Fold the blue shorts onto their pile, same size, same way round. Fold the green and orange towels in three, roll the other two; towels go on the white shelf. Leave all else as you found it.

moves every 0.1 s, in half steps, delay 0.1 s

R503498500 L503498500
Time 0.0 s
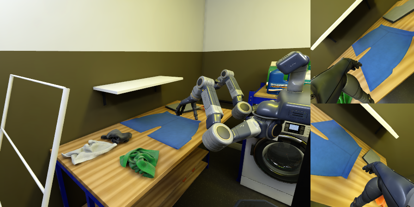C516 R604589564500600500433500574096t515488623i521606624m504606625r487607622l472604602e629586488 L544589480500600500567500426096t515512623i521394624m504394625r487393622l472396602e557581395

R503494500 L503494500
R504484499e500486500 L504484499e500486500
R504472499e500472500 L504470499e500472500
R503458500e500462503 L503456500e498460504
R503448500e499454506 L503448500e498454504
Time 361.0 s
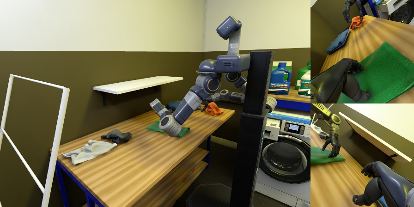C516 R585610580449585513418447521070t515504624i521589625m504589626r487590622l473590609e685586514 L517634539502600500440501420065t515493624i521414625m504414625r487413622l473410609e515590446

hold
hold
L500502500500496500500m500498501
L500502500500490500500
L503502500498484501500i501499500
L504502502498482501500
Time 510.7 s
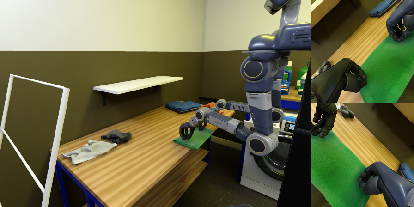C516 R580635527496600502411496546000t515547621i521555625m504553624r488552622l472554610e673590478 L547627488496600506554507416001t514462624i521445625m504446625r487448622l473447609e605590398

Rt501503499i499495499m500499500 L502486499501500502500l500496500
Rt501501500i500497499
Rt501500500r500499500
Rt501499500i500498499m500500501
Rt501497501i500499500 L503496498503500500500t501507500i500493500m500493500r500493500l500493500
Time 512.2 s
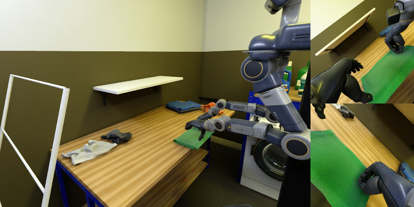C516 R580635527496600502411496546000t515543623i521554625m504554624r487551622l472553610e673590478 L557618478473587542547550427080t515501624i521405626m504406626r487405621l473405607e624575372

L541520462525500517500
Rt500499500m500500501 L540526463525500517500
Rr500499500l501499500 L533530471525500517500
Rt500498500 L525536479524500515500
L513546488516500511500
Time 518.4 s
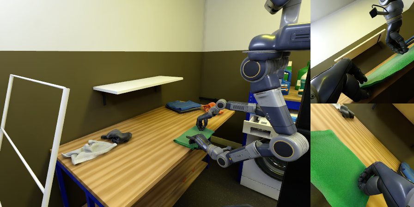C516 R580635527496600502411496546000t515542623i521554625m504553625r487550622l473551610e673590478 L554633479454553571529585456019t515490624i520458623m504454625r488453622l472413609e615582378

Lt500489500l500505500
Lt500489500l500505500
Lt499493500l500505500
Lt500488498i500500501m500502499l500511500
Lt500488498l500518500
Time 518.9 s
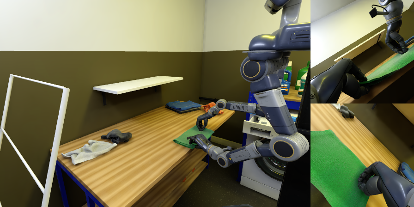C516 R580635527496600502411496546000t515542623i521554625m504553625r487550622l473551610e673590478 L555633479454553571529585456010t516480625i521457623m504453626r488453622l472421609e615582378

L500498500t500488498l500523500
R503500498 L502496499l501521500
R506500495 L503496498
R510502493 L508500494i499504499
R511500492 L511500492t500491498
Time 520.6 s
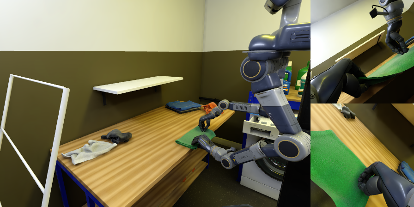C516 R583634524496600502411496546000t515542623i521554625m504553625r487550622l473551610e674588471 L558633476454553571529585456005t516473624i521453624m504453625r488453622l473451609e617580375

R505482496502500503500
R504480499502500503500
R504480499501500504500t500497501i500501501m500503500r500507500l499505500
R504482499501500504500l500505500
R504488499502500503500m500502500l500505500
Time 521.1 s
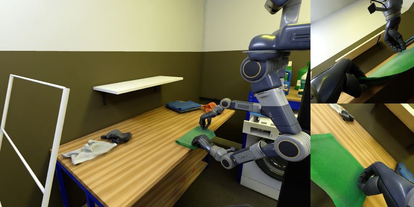C516 R584630524493600503411492545001t515540624i522555626m504555625r487553622l472554610e675588468 L558633476454553571529585456005t516473624i521453624m504453625r488453622l473451609e617580375

Rl500504500
hold
hold
R503494498501500502500t500492500i499508499m500507500r500508500l500507500
R506490495502500506500t500484500i499516500m500515500r500515500l499514500
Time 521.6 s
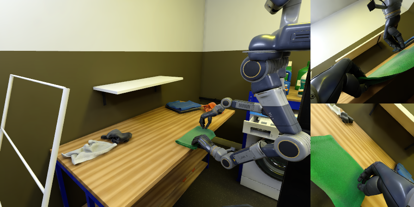C516 R584629524492600504411491545003t515538625i521556626m504556625r487557622l472559610e676587467 L558633476454553571529585456005t516473624i521453624m504453625r488453622l473451609e617580375

R511486492504500509500t500477500i500523500m500522500r500519500l500520500
R514482489506500511500t500474500i500525500m500524500r500521500l500525499
R514480489507498512500t500473499i500526499m500525500r500524500l500521498
R516482491507498512500t501474499i500525499m500526500r500524500l501518495
R517484490505500514500t501482498i500517498m500519499r500518499l501512495
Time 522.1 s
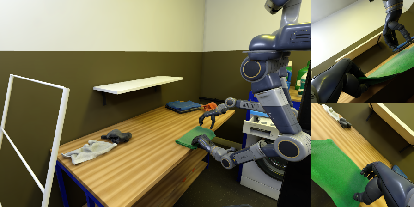C516 R587624522482598509412480544076t515501625i521593626m504592626r487590623l472592608e680583457 L558633476454553571529585456005t516473624i521453624m504453625r488453622l473451609e617580375

R516484491505500514500m500510500r500511499l500508496
R516486491507500512500m500503500r500506499l499506497
R514490489508500514500
R514492489508500514500l500502499
R516492491507500512500
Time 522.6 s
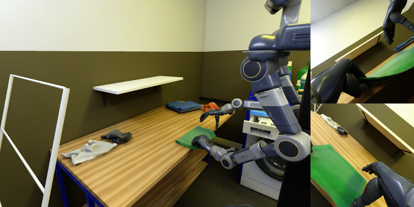C516 R590620519470594515416466542096t515488623i521601626m504606625r487606621l472604602e688578451 L558633476454553571529585456005t516473624i521453624m504453625r488453622l473451609e617580375

R514494492505498514500
R514496492505498514500
R513498490507500512500
R513498490508500514500
R513502490508500514500
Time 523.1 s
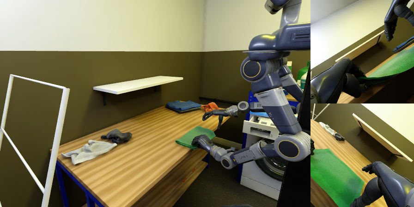C516 R594619517458588521421453539096t515488623i521601626m504606625r487606621l472604602e701574455 L558632476454553571529585456005t516473624i521453624m504453625r488453622l473451609e617580375

R514504492507500512500
R516506491505500514500
R516508491505498514500
R514512492507498512500e541490576
R514514492507500512500e530492575
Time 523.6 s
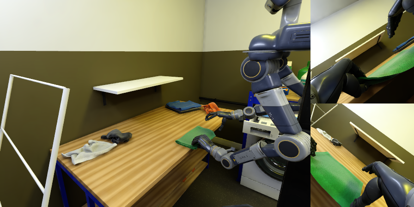C516 R597620515446581525427441535096t515488623i521601626m504606625r487606621l472604602e715571473 L558632476454553571529585456005t516473624i521453624m504453625r488453622l473451609e617580375

R511514492507500512500
R511516492507500512500
R511518492508500514500
R508520494508498514500
R505520496505498514500
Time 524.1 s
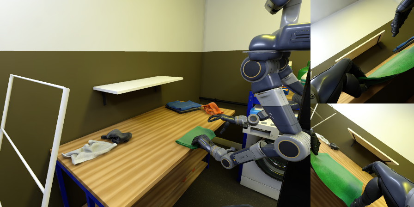C516 R600624513437571530436430530096t515488623i521601626m504606625r487606621l472604602e717570487 L558632476454553571529585456005t516473624i521453624m504453625r488453622l473451609e617580375

R503522498505500514500
R502528496506500511500
R500532497506500511500
R500536497504500509500
R502538499503500508500
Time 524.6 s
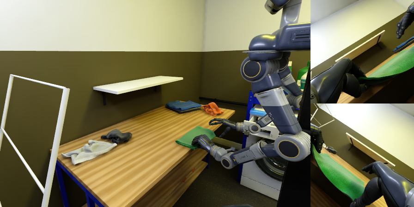C516 R600631513429561533444421526096t515488623i521601626m504606625r487606621l472604602e712575491 L558632476454553571529585456005t516473624i521453624m504453625r488453622l473451609e617580375

R500532500503500508500e474518512
R500522500504500505500
R500512500
hold
hold
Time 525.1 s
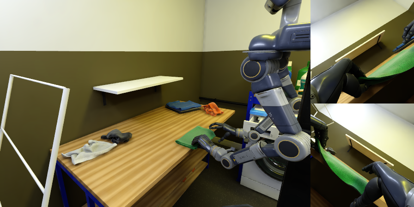C516 R600638513426557535448418524096t515488623i521601626m504606625r487606621l472604602e708578493 L558633476454553571529585456005t516473624i521453624m504453625r488453622l473451609e617580375

hold
hold
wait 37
R495504504501500502500
R489508508501500504500
R480512513502500506500
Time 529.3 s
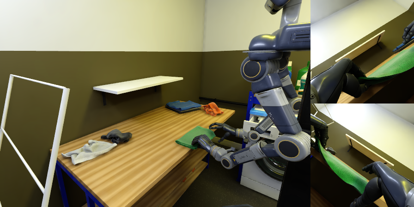C516 R600638514425557535449418524096t515488623i521602625m504606625r487606621l472604602e706579493 L558632476454553571529585456005t516473624i521453624m504453625r488453622l473451609e617580375

R473514517504500505500
R470512520501500504500
R468506521501500504500
R468502521502500503500
R470502520
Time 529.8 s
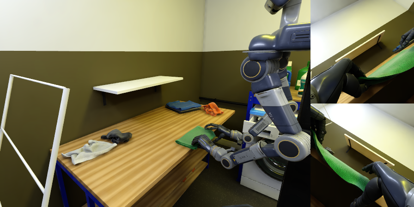C516 R591641519423552536453415522096t515488623i521602625m504606625r487606621l472604602e697584493 L558633476454553571529585456005t516473624i521453624m504453625r488453622l473451609e617580375

R475502513501500502500
R482498509
R491498504
hold
hold
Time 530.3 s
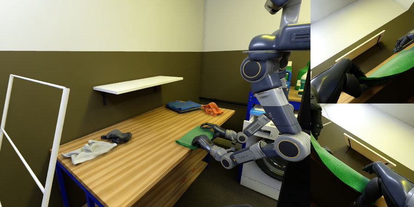C516 R586641522422551536453414522096t515488623i521603625m504606625r487606621l472604602e693585493 L558633476454553571529585456005t516473624i521453624m504453625r488453622l473451609e617580375

hold
hold
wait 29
R506496498t500504501i500499500m500498500r500498500l500499501
R509490496t500510502i500496501m500495500r500494500l500497502
R510490493t500510501i500497500
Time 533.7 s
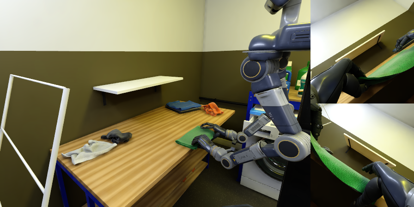C516 R587640522422551536453414522094t516492624i521599626m504604625r487603621l472603603e695585493 L558633476454553571529585456005t516473624i521453624m504453625r488453622l473451609e617580375

R508490494m500495500r500494500l500497501
R508490494t499505500m500495500r500494500l500497502
R509492496t499506500m500495500r500494500l500499501
R506492495t500506500i501508498m500495500r500494500l500501500
R508492494t500506500m500495500r500494500l500498501
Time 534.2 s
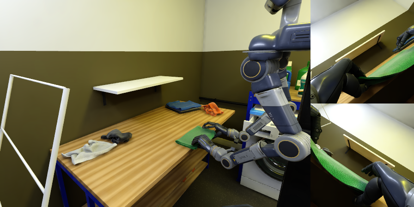C516 R589638520422551536453414522078t515503624i521597627m504596625r487594621l472600605e698583493 L558633476454553571529585456005t516473624i521453624m504453625r488453622l473451609e617580375

R508490494499500498500t500505500i500507498m500495500r500494500l500496502
R508490497t500505500m500495500r500494500e513492508
R506492498t500505500m500495500r500494500l501497501
R505496496t500504500m500495500r500494500l501496502
R503496498499500498500t500504500m500495500r500495500l500498501
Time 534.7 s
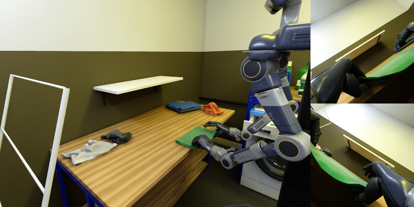C516 R591636519423552536453415522070t515511624i521604625m504588625r487584621l473594607e701582494 L558633476454553571529585456005t516473624i521453624m504453625r488453622l473451609e617580375

R503496498t500503500m500495500r500495500l500493502
R503498498t500503500m500495500r500495500l500491502
R503500498t500503500m500495500r500495500l500494501
R503498498m500495500r500495500l500495500
Rt500503500m500495500r500495500l500496500
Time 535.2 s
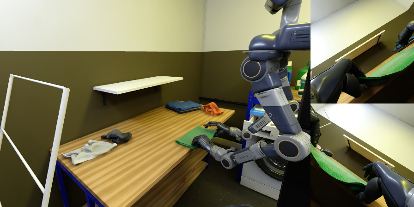C516 R592636519423553536452415523062t515515624i521604625m504580625r487576621l472584609e702581494 L558632476454553571529585456005t516473624i521453624m504453625r488453622l473451609e617580375

Rm500495500r500495500l500496500
R503500498t500503500m500495500r500496500l500496500
Rt500503500m500495500r500496500l500496500
R502498499t500503500m500495500r500496500l500496500
R502498499t500503500m500495500r500496500l500496500
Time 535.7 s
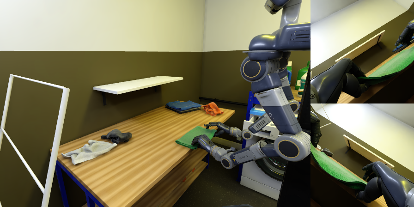C516 R592635519423553536452415523054t515519624i521604625m504572625r487569621l472577609e702581494 L558632476454553571529585456005t516473624i521453624m504453625r488453622l473451609e617580375

Rt500503500m500495500r500496500l500496500
R502498499t500503500m500495500r500496500l500496500
Rt500503500m500495500r500496500l500496500
R502498499t500503500m500495500r500496500l500495500
Rt500503500m500495500r500496500l500495500
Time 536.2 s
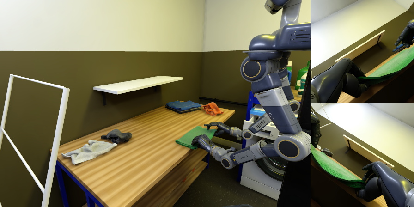C516 R592635518423553536452415523045t515523624i521604625m504564626r487562621l472570609e703581494 L558633476454553571529585456005t516473624i521453624m504453625r488453622l473451609e617580375

R502498499t500503500m500495500r500496500l500495500
Rt500504500m500495500r500496500l500494500
R500498497t500504500m500494500r500496500l500494500
R500496497t500504500m500494500r500495500l500494500
Rt500504500m500494500r500495500l500494500
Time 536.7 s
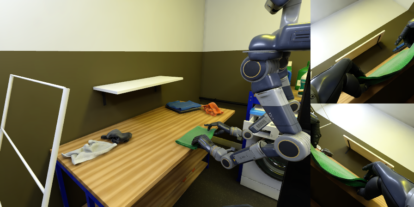C516 R592635518423553536452415523036t515529624i521604625m504555626r487556621l472561610e703581494 L558633476454553571529585456005t516473624i521453624m504453625r488453622l473451609e617580375

R502498499t500504500m500494499r500495500l500494500
Rt500504500m500494499r500495500l501494500
R502498499t500505500m500494499r500495500l501494500
Rt500506500r500496500l500494500
R502498499t500507499
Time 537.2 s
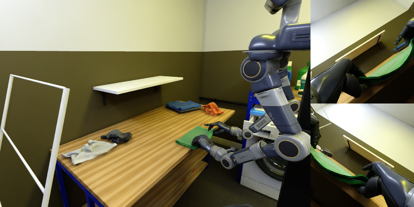C516 R593634518423553536452415523031t515531625i521604625m504551627r487548622l472551610e703581494 L558632476454553571529585456005t516473624i521453624m504453625r488453622l473451609e617580375

Rm500497498
Rt501515495i500494502m500493496r500522500l499516500
Rt502526490i500487503m501490494l500522500
Rt504533485i500483503m501487493
Rt503530486i500488502
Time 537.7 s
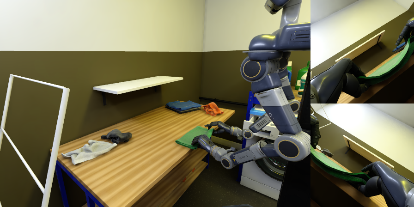C516 R593634518423553536452415523017t516541623i521591628m503554628r487568622l472569610e703580494 L558632476454553571529585456005t516473624i521453624m504453625r488453622l473451609e617580375

Ri500493501m502484492
Rt499515492m504485493
Rt498509495
hold
hold
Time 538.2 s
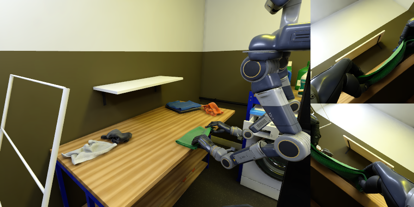C516 R593634518423553536452415523000t525555617i521585629m506553628r487570622l472571610e703580494 L558632476454553571529585456005t516473624i521453624m504453625r488453622l473451609e617580375

hold
R500496500t494510495 L500498500
R500494500 L500494500
R500492500 L498492501497500500500
R498488501500500497500 L498490501
R498488501 L498488501499500498500
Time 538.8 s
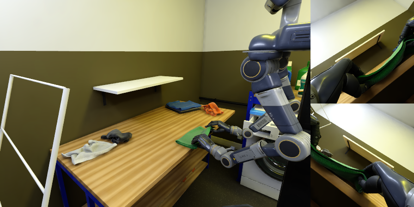C516 R592633518424554536451416522000t525555618i521585629m506553628r487570622l472571610e704580493 L558631476454554571529584455005t516473624i521453624m504453625r488453622l473451609e617580375

R498488501499502498500 L497486502499500498500
R498486501498502497500 L497488502497500500500
R497486502 L498488501497500500500
R497486502499500498500 L497488500499500498500
R498486501499500498500 L497488502498500497500
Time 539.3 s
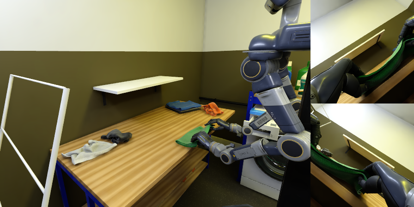C516 R592629519425556535449417524000t525555618i521585629m506553628r487570622l472571610e706579493 L557628477455556570530583453005t516473624i521453624m504453625r488453622l473451609e618579373

R498488501499500498500 L497486502
R498488501499500498500 L498486501497500500500
R498486501499500498500 L498488501
R498488501499500498500 L498490501499500498500
R498490501499500498500 L498492501499500498500
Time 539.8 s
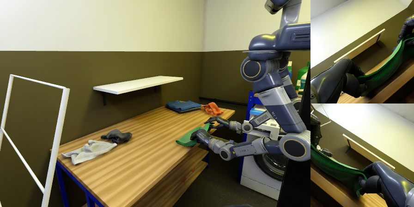C516 R591626519426558535448418525000t525555618i521585629m506553628r487570622l472571610e708578492 L556625478456558568532581451005t516473624i521453624m504454625r488453622l473451609e619578372

L498494501
R500496500
hold
hold
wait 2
R495490504499500498500 L495490504499500498500
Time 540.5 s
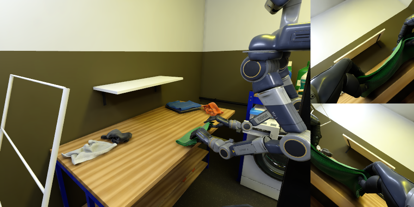C516 R591625520426558534447419525000t525555618i521585629m506553628r487570622l472571610e708577492 L556624478456558568532581451005t516473624i520453624m504454625r488453622l473451609e619578372

R488480511499500496500 L489480508496500498500
R482470516498500494500 L484470515496500498500
R477462519496500495500 L479462518495500496500
R474454522496500495500 L475456521495500496500
R475450523498500494500 L474452522495500496500
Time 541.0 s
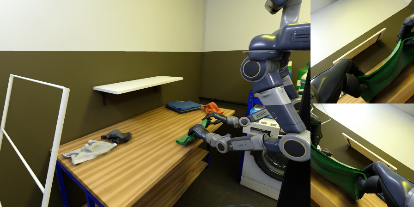C516 R586618524429562533444422526000t525555618i521585629m506553628r487570622l472571610e708578490 L552617482457562566534578448005t516473624i520453624m504454625r488453622l473451609e617578372

R474448522498502494500 L475450523494500495500
R474448522498502494500 L475450521492500496500
R475448521496500495500 L479450518
R477448519498500497500 L479448518497500500500
R479446518498500497500 L479448518498500497500
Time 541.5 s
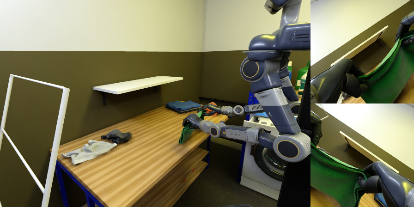C516 R579604530433567532439426529000t525555618i521585629m506553628r487570622l472571610e701582482 L545604488460567562536574444005t516473624i520454624m504454625r488453622l473451609e613581375

R479446515 L479448518499500498500
R479446515499500498500 L480448517497500500500
R480444517 L480446517
R483442517500500497500 L482444516499500498500
R484444515 L482444516
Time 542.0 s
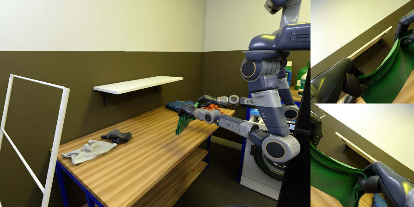C516 R573589535434569531438427529000t525555618i521585629m506553628r487570622l472571610e688586474 L539589493461569561537572442005t516473624i520454624m504454625r488453622l473451609e605585380

R484444515499500498500 L484444515497500500500
R485442516 L484444515
R486442515 L484444515
R485444514 L485444514
R487444512 L487444512501500502500
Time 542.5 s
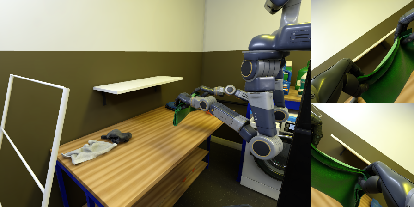C516 R568574540435570530436429530000t525555618i521585629m506553628r487570622l472571610e676590480 L534574497461570560538571441005t516473624i520454624m504454625r488453622l473451609e601589393

R486442511501500504500 L486442511504500502500
R486442511 L486442511504500502500
R488442511502500503500 L486444511504498502500
R488442511504502505500 L488444511504498502500
R488442511 L488442511502500503500
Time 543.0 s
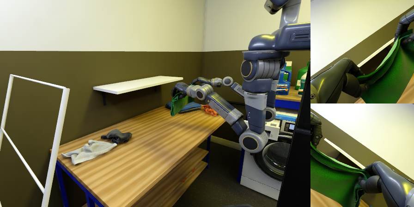C516 R564558543434568531438427529000t525555618i521585629m506553628r487570622l472571610e664591489 L529559501460568562537573443005t516473624i520454624m504454625r488453622l473451609e600591411

R487442510501500504500 L487440510502500503500
R490442510501500504500 L489442508504500502500
R492446509502500503500 L492446509504500502500
R492448506502500503500 L493450508
R494458505e471490531 L494458505501500502500
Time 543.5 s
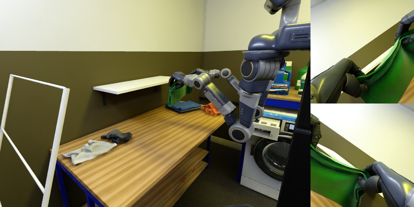C516 R560543547432565532441424528000t525555618i521585629m506553628r487570622l472571610e652588499 L526543504459565564536576445005t516473624i520454624m504454625r488453622l473451609e596588430

R497470502501500502500e481492524 L494470502
R500484503 L500484500503500500500
L502494499
hold
hold
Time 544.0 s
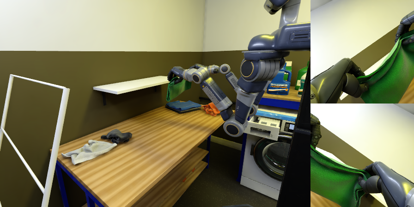C516 R559538548431565533442424527000t525555618i521585629m506553628r487570622l472571610e649587502 L525538505458564564535577446005t516473624i520453624m504454625r488453622l473451609e595586434

hold
hold
hold
hold
R502498496
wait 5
R502496499 L503496498
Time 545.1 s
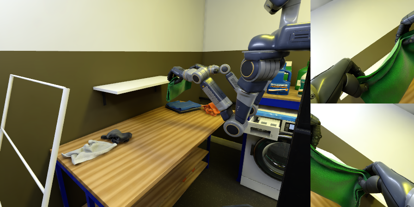C516 R559538547431565533442424527000t525555618i521585629m506553628r487570622l472571610e649587502 L525538505458564564535577446005t516473624i520453624m504454625r488453622l473451609e595586434

R502486499e501488502 L503486498e496488501
R502472499e502472499 L502472499e497472500
R503458498e500460500 L500458497e497460502
R503450498e495456504 L502450496e496454511
R503448498e492456506 L502448496e495454514
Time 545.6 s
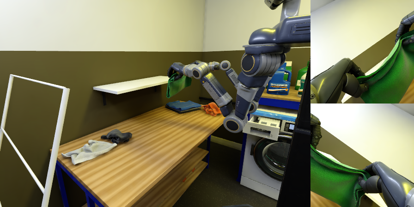C516 R559529547431564533442424527000t525555618i521585629m506553628r487570622l472571610e649579503 L525529505458564565535577446005t516473624i520453624m504454625r488453622l473451609e594578435

R502454499e497458502 L502456499e498458507
R502458499e500460500 L502460499e498460501
R502460499e502460499 L502460499e499460498
R500458497e502460499 L503458498e498458501
R502456496e500458500 L502456496e498458504
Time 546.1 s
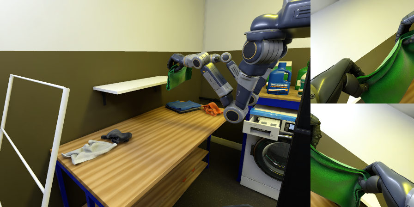C516 R559517548431564533442424527000t525555618i521585629m506553628r487570622l472571610e648568503 L525517505458564564535577446005t516473624i520453624m504454625r488453622l473451609e594567436

R503458498e500460500 L500458497e500458503
R502460499e502460499 L502460499e498460501
R502466499e506462495 L503466498e501462494
R502478499e511470492 L503478498e503472488
hold
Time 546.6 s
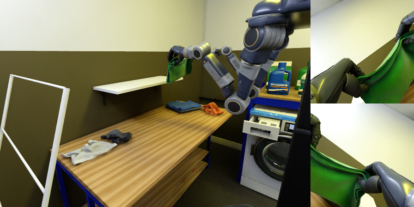C516 R559508548431564533442423527000t525555618i521585629m506553628r487570622l472571610e649558502 L525508505458564564535577446005t516473624i520453624m504454625r488453622l473451609e594556434

hold
hold
hold
hold
hold
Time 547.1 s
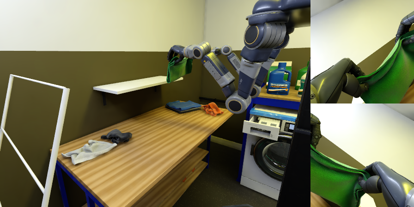C516 R559508548431564533442424527000t525555618i521585629m506553628r487570622l472571610e650558502 L525508505458564564535577446005t516473624i520453624m504454625r488453622l473451609e594556434

hold
B503502500
B510506500
B520512500
R492500499500500500500 B529517500
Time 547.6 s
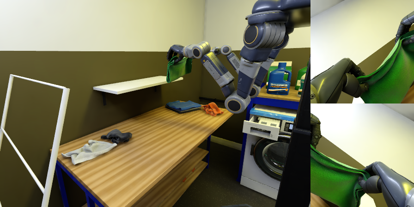C516 R556507548430564533442423527000t525555618i521585629m506553628r487570622l472571610e644557503 L522507506458564564535577446005t516473624i520453624m504454625r488453622l473451609e589556435

B537522500
B544525500
B548528500
B551530500
B552531499
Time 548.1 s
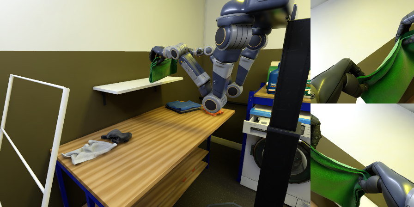C516 R526508554431564533442423527000t525555618i521585629m506553628r487570622l472571610e617558508 L492508512458564564535577446005t516473624i520453624m504454625r488453622l473451609e561556440

B552531499
L502498496 B550530500
B546527500
B541524500
B535520500
